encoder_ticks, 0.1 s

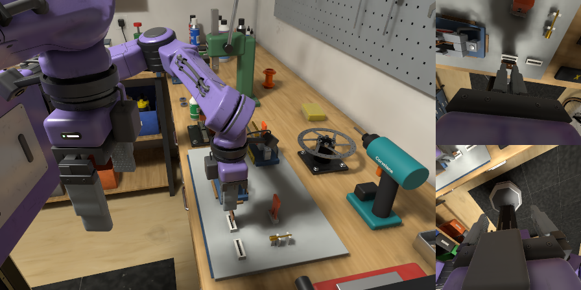R joints 146 38 72 116 101 110 -145, 346 -95 280, 0 0 -100, 0 -100 0, 94. L joints 103 31 79 98 -48 -102 -71, 497 82 86, 0 0 -100, 21 -98 0, 12. Torso joints 749. Base. Camera 483 -368 527, -2 83 -55, 100 1 -1
3712,2483,2867,3364,3199,3296,397,94,3222,2401,2944,3158,1501,890,1238,12,749,0,0,2048

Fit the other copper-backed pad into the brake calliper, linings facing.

3711,2481,2868,3364,3199,3295,399,94,3264,2452,2968,3178,1561,841,1234,0,749,0,0,2048
